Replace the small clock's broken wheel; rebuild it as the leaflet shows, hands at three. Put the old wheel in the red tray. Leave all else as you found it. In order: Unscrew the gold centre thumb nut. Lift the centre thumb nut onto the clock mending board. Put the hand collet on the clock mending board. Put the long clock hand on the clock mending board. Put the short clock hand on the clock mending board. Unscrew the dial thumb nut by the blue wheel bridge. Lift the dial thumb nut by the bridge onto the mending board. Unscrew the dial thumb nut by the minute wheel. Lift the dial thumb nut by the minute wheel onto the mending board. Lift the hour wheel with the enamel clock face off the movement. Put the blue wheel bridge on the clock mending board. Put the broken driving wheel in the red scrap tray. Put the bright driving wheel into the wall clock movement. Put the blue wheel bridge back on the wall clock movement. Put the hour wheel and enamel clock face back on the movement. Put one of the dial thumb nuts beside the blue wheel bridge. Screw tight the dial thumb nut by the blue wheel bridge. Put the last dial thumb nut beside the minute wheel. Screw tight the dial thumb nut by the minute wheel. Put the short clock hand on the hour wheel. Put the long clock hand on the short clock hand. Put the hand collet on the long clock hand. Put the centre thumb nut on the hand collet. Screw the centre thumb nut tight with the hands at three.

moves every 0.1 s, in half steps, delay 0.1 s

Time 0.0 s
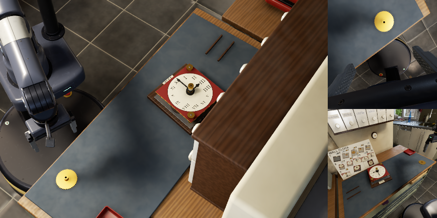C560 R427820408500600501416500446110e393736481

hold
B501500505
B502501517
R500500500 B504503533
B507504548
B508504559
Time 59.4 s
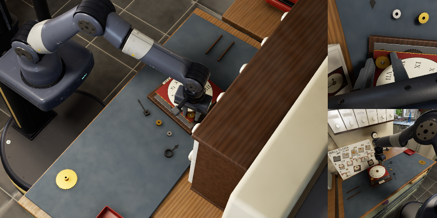C560 R529851446500600500412500548032e457761476

hold
R497498500500492500500
R497498500500452500493
R497498500500410500504
R497498500500390500500
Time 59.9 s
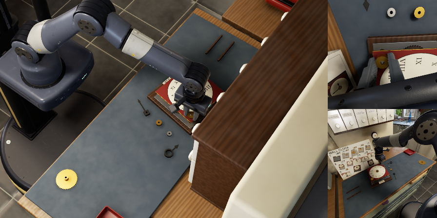C560 R529851446500600500414500551023e457761476

R497498500500388500500
R497498500500386500500
R497498500500388500500
R497498500500386500500
R497498500499386499500
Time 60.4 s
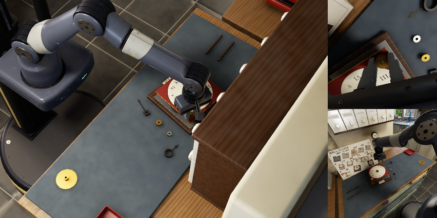C560 R529851446500600501412500453023e457761476

R497498500499388499500
R497498500500386500500
R497498500500388500500
R497498500500386500500
R497498500500386500500
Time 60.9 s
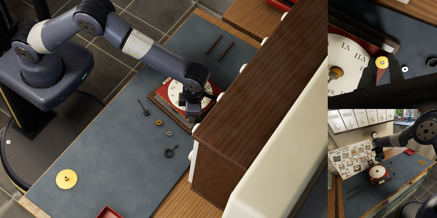C560 R529851446500600501499501400023e457761476

R497498500500388500500
R497498500499386499500
R497498500499388499500
R497498500499386499500
R497498500499388499500
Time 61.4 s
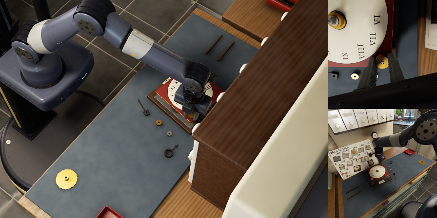C560 R529851446500600501592501462023e457761476

R497498500499388499500
R497498500500388500500
R497498500500386500500
R497498500500396500500
R497498500501434499500
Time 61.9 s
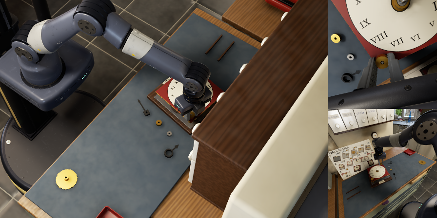C560 R529851446500600501584500554023e457761476

hold
R497498500500496500500
hold
hold
R497498500500500500510
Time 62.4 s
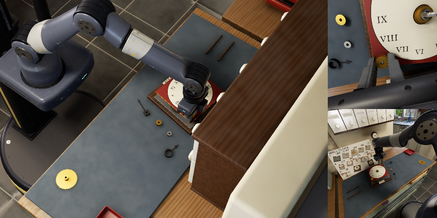C560 R529851446500600501556500583023e457761476

R497498500500500500509
hold
hold
R497498500500508500500
R497498500500548500500
R497498500500590500500
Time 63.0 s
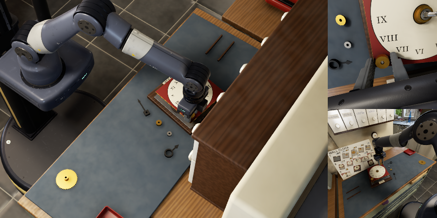C560 R529851446500600501557500582032e457761476

R497498500500610500500
R497498500500612500500
R500498500500614500500
R500498500500612500500
R497498500500612500500
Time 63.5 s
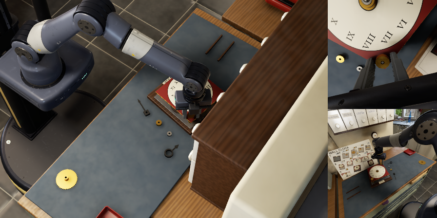C560 R529851446500600501600500497032e457761476

R497498500500614500500
R497498500500614500500
R497498500500614500500
R497498500500612500500
R497498500501612499500
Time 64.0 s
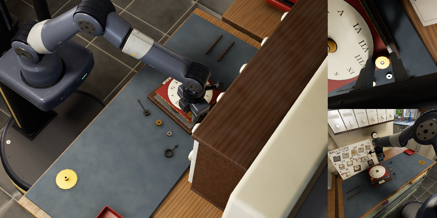C560 R529851446500600500546500411032e457761476

R497498500501612499500
R497498500500612500500
R497498500501614501500
R497498500501614501500
R499498499500612500500
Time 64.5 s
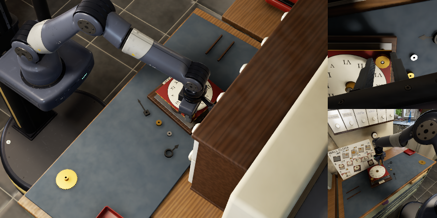C560 R529851447500600501444500417032e457761476

R497500500500614500500
R497500500500612500500
R497498500500612500500
R497498500500614500500
R497498500500606500486
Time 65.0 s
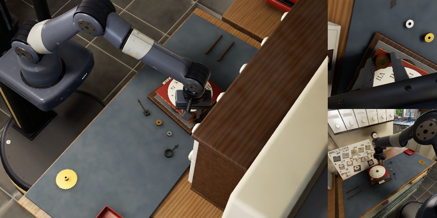C560 R529851446500600501400500509032e457761476

R497498500500566500500
R497498500501524499500
hold
R497498500500492500500
R497498500499452499493
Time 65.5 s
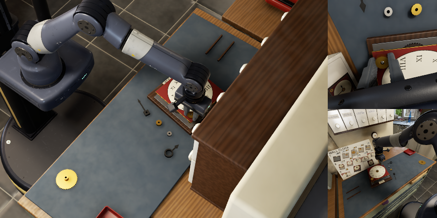C560 R529851446500600501418499557023e457761476

R497498500499408499504
R497498500499390499500
R497498500499388499500
R497498500500388500500
R497498500500386500500
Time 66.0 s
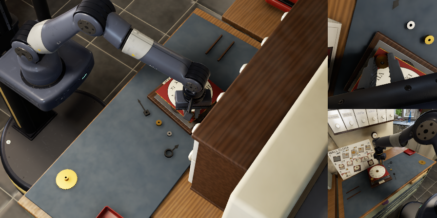C560 R529851446500600501400500493023e457761476

R497498500500386500500
R497498500499386499500
R497498500499388499500
R497498500500386500500
R497498500500386500500
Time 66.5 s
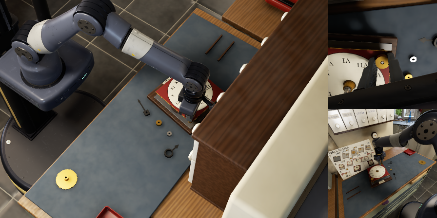C560 R529851446500600501468501405023e457761476

R497498500500386500500
R497498500500388500500
R497498500499388499500
R497498500499388499500
R497498500499388499500
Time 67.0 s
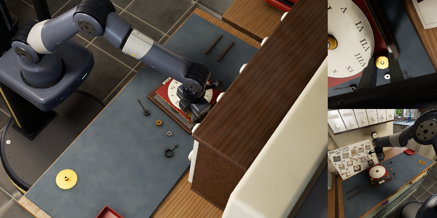C560 R529851446500600501568501427023e457761476

R497498500499386499500
R497498500499386499500
R497498500499388499500
R497498500500388500500
R497498500500388500500
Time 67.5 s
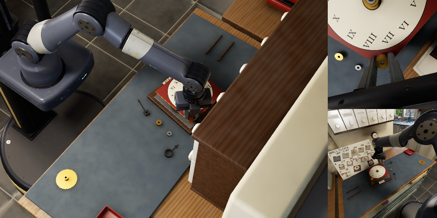C560 R529851446500600501599500514023e457761476

R497498500500394497500
R497498500501432499500
R497498500500476500500
hold
hold
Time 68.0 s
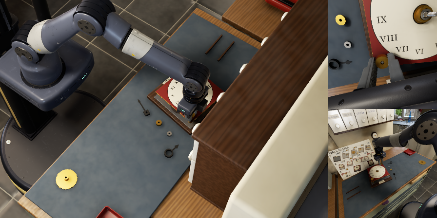C560 R529851446500600501557499582023e457761476

R497498500500500500510
R497498500500500500509
hold
hold
R497498500500526500500
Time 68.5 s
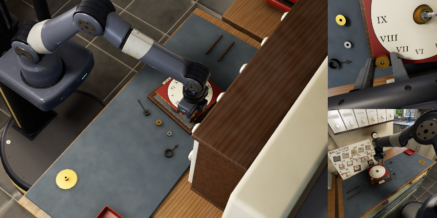C560 R529851446500600501557500582032e457761476

R497498500500570500500
R499498499500602500500
R499498499500612500500
R497498500500612500500
R497498500500614500500
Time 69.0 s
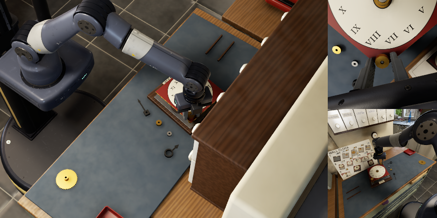C560 R529851446500600501598500519032e457761476

R499498501500614500500
R499498501500612500500
R497498500500614500500
R497498500501612499500
R497498500501614499500
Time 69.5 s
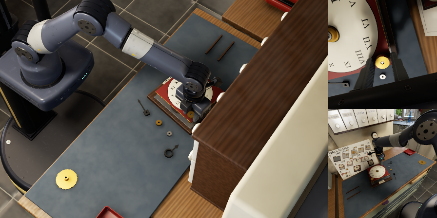C560 R529851446500600500572500430032e457761476

R497498500500614500500
R497498500501612501500
R497498500501612501500
R499498499500612500500
R497498500500612500500
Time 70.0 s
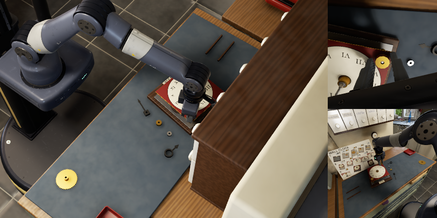C560 R529851446500600501473501404032e457761476

R497498500500612500500
R497498500500614500500
R497498500501614499500
R497498500501614499500
R497498500500612500500
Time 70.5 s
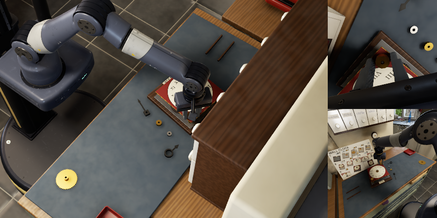C560 R529851446500600501402500478032e457761476

R497498500500612500500
R497498500500588500486
R499498499500542500500
hold
hold
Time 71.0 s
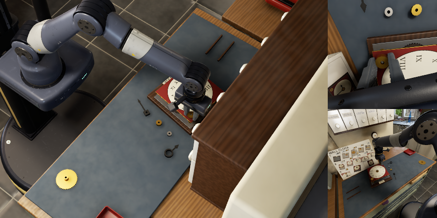C560 R529851446500600501418499557023e457761476

R497498500500474500500
R497498500500428500493
R497498500500396500504
R497498500500388500500
R497498500500386500500
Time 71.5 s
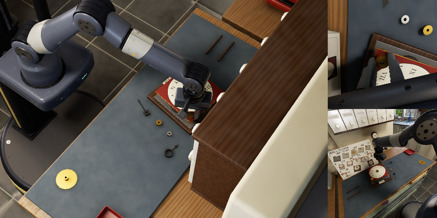C560 R529851446500600501400500504023e457761476

R497498500500386500500
R497498500500386500500
R497498500500388500500
R497498500499386499500
R497498500500386497500
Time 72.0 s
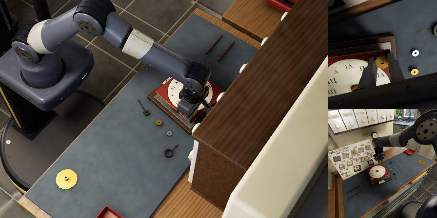C560 R529851446500600501450500413023e457761476

R497498500500386500500
R497498500500386500500
R497498500500386500500
R497498500499388499500
R497498500499386499500
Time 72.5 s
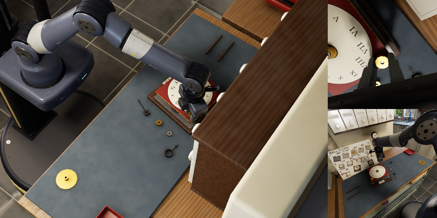C560 R529851446500600501553501415023e457761476

R497498500500386500500
R497498500500388500500
R497498500499388499500
R497498500499384499500
R497496500499384499500
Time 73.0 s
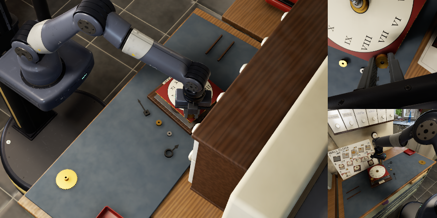C560 R529851446500600501600500506023e457761476

R497496500500414500500
R497496500500458500500
hold
hold
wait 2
R497476500501502499500
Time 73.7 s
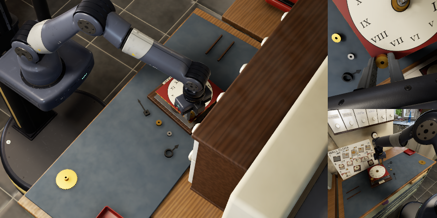C560 R529850446499600501584500554023e457761476

R494456497501512499500
R475458488500550500500
R455474475500588500500
R443488470500606500500
R441498470501608501500
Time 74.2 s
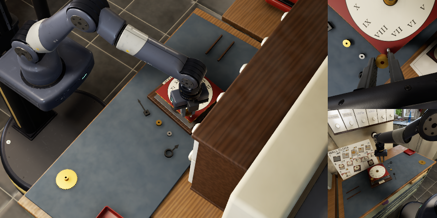C560 R524843444500600501598499521023e452756476

R441506470500610503500
R441510470499610501500
R445518471500608500500
R446526473500608500500
R452536475501608501500
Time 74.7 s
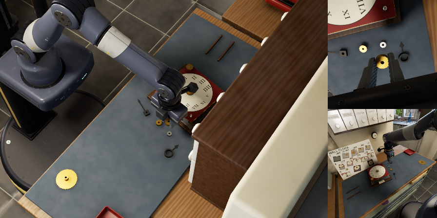C560 R509846435500600501567500426023e443751474

R459544479501610501500
R470554486500610500500
R480556490500606500500
R488554495500590500500
R494544497500566500500
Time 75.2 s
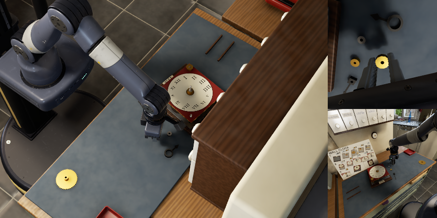C560 R500859430500600501472501404023e442752469

R497526500500536500500
R497510500500512500515
R499502501
hold
hold
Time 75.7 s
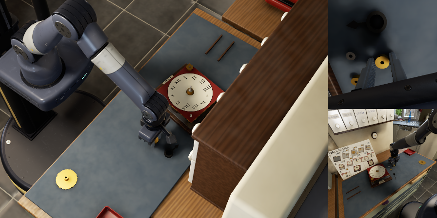C560 R499865430500600501443501418032e445755467

R497498500
hold
hold
R499476501500512500500
R500452503500524500500
R505430515500542500500
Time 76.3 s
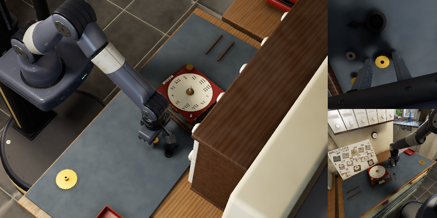C560 R499865430500600501442501418038e444754468

R511420529500558500500
R521426551500566500500
R530444568500568500500
R536464582500568500500
R539480587503566500500
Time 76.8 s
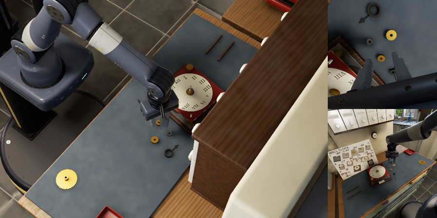C560 R504845441500600500408500461038e439747477

R540490590503568500500
R541496592500568500500
R541500589500566500500
R541500592501568499500
R540500590501568499500
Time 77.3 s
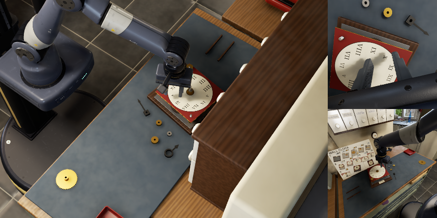C560 R515843465500600500403500523038e443747487

R541498589501568499500
R541500589501568499500
R536502582503566500500
R527508560503566500500
R516514536500562500500
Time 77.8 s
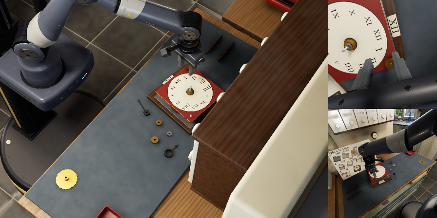C560 R527843489500600501436499576038e450750496

R505510515500538500500
R499502504501514499500
hold
hold
R497512500
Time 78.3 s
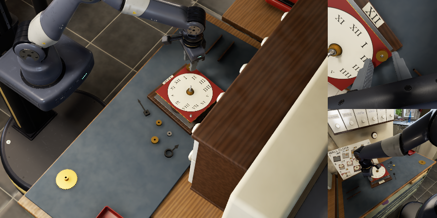C560 R529845494500600501461499592038e452752498

R496522499
R497526497
R499522499
R499514499
hold
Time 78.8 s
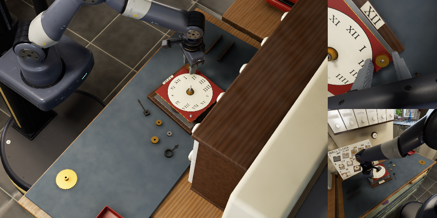C560 R529851494500600501461499592038e454753498

hold
R497498500500500500480
hold
hold
hold
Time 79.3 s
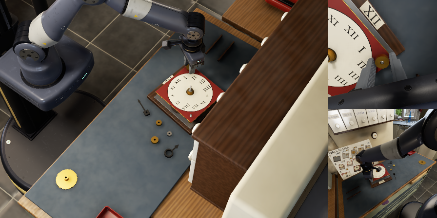C560 R529852494500600501461499592024e454754498

hold
R497498500500500500493
R497498500500500500504
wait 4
R497498500500452500500
R497498500500404500500
R497498500499388499500
R497498500499386499500
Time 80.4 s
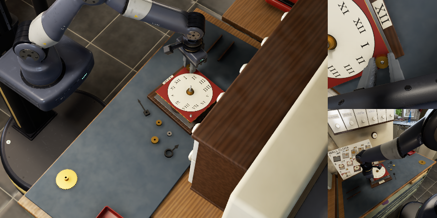C560 R529852494500600501432499573023e454754498

R497498500499386499500
R497498500500386500500
R497498500500386500500
R497498500500388500500
R497498500500388500500
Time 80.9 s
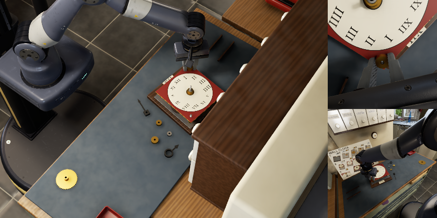C560 R529851494500600500404500474023e454754498

R497498500500386497500
R497498500500386497500
R497498500500386500500
R497498500500386500500
R497498500500386500500
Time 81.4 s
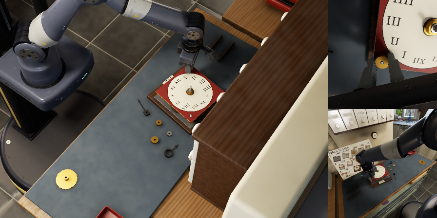C560 R529851494500600501467501406023e454754498

R497498500499388499500
R497498500499386499500
R497498500499386499500
R497498500499386499500
R497498500499386499500
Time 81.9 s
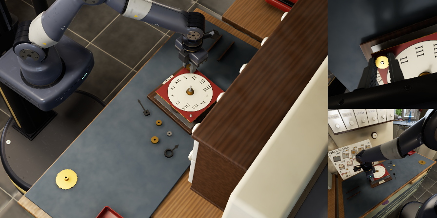C560 R529851494500600501567501426023e454754498

R497498500499388499500
R497498500499386499500
R497498500499384499500
R497498500500386500500
R497498500500388500500
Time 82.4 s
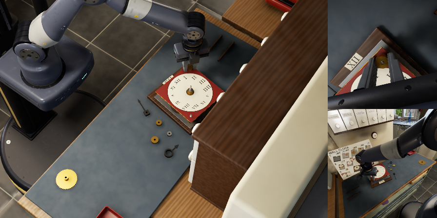C560 R529851494500600500593500536023e454754498

R497498500501384499500
R497498500501392499500
R497498500500434500500
R497498500500476500500
hold
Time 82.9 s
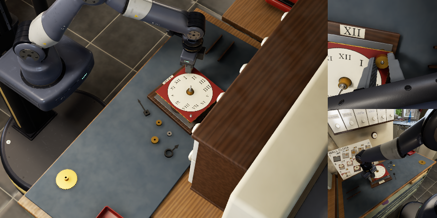C560 R529851494499600501528500596023e454754498

hold
R497498500501502499510
R497498500501502499509
R497498500500500500500
hold
